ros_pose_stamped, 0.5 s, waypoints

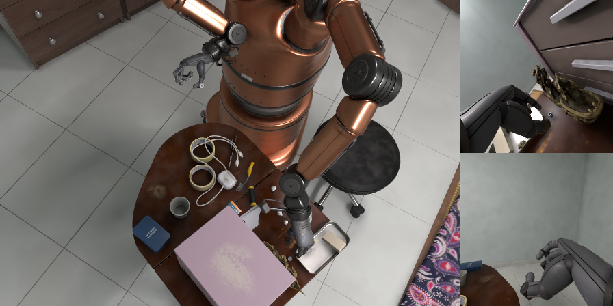R 418 30 183, 67 48 -57, 72 -60 35, 18, tips 13 18 90, 14 61 91, 5 36 62, -9 34 55. L 480 559 51, 23 5 -97, -22 -97 -10, 12, tips 12 -22 104, 13 -57 106, 6 -36 62, -8 -34 56. Camera 804 609 1111, -33 -32 -89, -75 66 4
right_pose: {position: {x: 0.4179, y: 0.0299, z: 0.1834}, orientation: {x: -0.765, y: -0.447, z: -0.463, w: 0.041}}
right_gripper: {position: 0.0179}
right_thumb: {thumb_x: 0.0133, thumb_y: 0.0180, thumb_z: 0.0903}
right_index: {index_x: 0.0138, index_y: 0.0606, index_z: 0.0915}
right_middle: {middle_x: 0.0054, middle_y: 0.0363, middle_z: 0.0622}
right_ring: {ring_x: -0.0085, ring_y: 0.0340, ring_z: 0.0554}
left_pose: {position: {x: 0.4801, y: 0.5595, z: 0.0513}, orientation: {x: -0.986, y: 0.118, z: -0.113, w: 0.037}}
left_gripper: {position: 0.0119}
left_thumb: {thumb_x: 0.0122, thumb_y: -0.0220, thumb_z: 0.1043}
left_index: {index_x: 0.0128, index_y: -0.0565, index_z: 0.1056}
left_middle: {middle_x: 0.0055, middle_y: -0.0364, middle_z: 0.0624}
left_ring: {ring_x: -0.0083, ring_y: -0.0338, ring_z: 0.0559}

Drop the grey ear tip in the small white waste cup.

right_pose: {position: {x: 0.4178, y: 0.0298, z: 0.1835}, orientation: {x: -0.765, y: -0.447, z: -0.463, w: 0.041}}
right_gripper: {position: 0.0183}
right_thumb: {thumb_x: 0.0132, thumb_y: 0.0171, thumb_z: 0.0901}
right_index: {index_x: 0.0138, index_y: 0.0613, index_z: 0.0910}
right_middle: {middle_x: 0.0054, middle_y: 0.0364, middle_z: 0.0619}
right_ring: {ring_x: -0.0085, ring_y: 0.0340, ring_z: 0.0555}
left_pose: {position: {x: 0.4876, y: 0.5744, z: 0.0171}, orientation: {x: -0.986, y: 0.116, z: -0.115, w: 0.038}}
left_gripper: {position: 0.0117}
left_thumb: {thumb_x: 0.0120, thumb_y: -0.0218, thumb_z: 0.1043}
left_index: {index_x: 0.0127, index_y: -0.0570, index_z: 0.1049}
left_middle: {middle_x: 0.0055, middle_y: -0.0365, middle_z: 0.0626}
left_ring: {ring_x: -0.0083, ring_y: -0.0338, ring_z: 0.0560}
